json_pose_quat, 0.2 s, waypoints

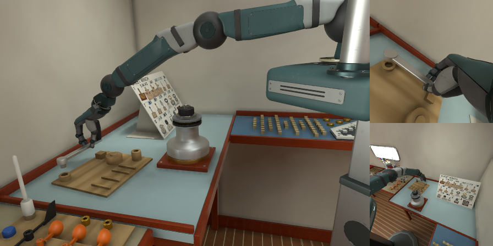R 576 587 84, -5 6 -100, 75 66 0, 15, tips 15 29 124, 21 58 126, 4 59 125. Base. Camera -322 660 408, 85 -44 -30, -47 -88 -4
{"arm": {"position": [0.576, 0.587, 0.084], "rotation": [0.036, -0.414, -0.910, -0.019], "gripper": 0.015, "thumb": [0.015, 0.029, 0.124], "index": [0.021, 0.058, 0.126], "middle": [0.004, 0.059, 0.125]}, "base": [0.000, 0.000, 0.000]}

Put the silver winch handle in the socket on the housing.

{"arm": {"position": [0.575, 0.587, 0.118], "rotation": [0.037, -0.413, -0.910, -0.018], "gripper": 0.000, "thumb": [0.017, 0.049, 0.118], "index": [0.020, 0.043, 0.120], "middle": [0.004, 0.053, 0.123]}}
